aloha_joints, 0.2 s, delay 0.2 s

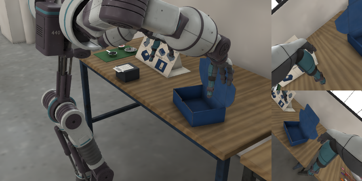R joints 51 120 -65 126 107 -25 -15, 382 -557 1107, 0 0 -100, 96 29 0, 119, tips 21 -14 151, 30 130 153, 6 131 155. L joints 39 31 -41 124 21 -92 42, 588 70 988, 1 0 -100, -99 16 -1, 119, tips 22 12 152, 30 -128 154, 5 -129 154. Torso joints 557. Base. Camera -579 -1381 1741, 49 73 -47, 82 -57 -2
[0.682, 0.537, -0.707, 2.156, 0.372, -1.610, 0.729, 1.00, 0.022, 0.012, 0.152, 0.030, -0.128, 0.154, 0.005, -0.129, 0.154, 0.889, 2.086, -1.143, 2.203, 1.870, -0.441, -0.258, 1.00, 0.021, -0.014, 0.151, 0.030, 0.130, 0.153, 0.006, 0.131, 0.155, 0.557, 0.000, 0.000, 0.000]

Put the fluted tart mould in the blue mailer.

[0.697, 0.667, -0.570, 2.156, 0.509, -1.606, 0.700, 1.00, 0.022, 0.012, 0.153, 0.030, -0.128, 0.154, 0.005, -0.128, 0.155, 0.888, 2.088, -1.141, 2.205, 1.868, -0.441, -0.255, 1.00, 0.021, -0.014, 0.151, 0.030, 0.130, 0.153, 0.006, 0.131, 0.154, 0.557, 0.000, 0.000, 0.000]
